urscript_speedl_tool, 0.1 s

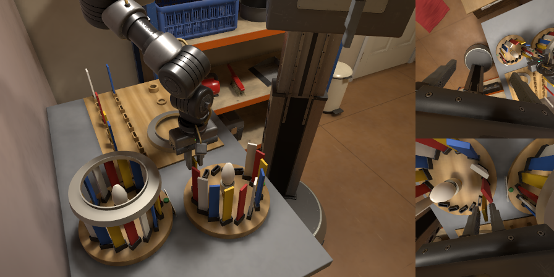R -34 592 542, 0 100 0, -89 0 -45, 20. L 288 213 460, 0 100 0, -99 0 14, 110. Base. Camera 759, 0 68 73, 100 0 0

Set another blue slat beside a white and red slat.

speedl(in_tool([0.000, 0.002, -0.049, 0.00, 0.00, 0.00]), a=5) # right
rq_move(209) # right
speedl(in_tool([0.000, 0.000, 0.000, 0.00, 0.00, 0.00]), a=5) # left
rq_move(0) # left
set_base([0.000, 0.000, 0.00])
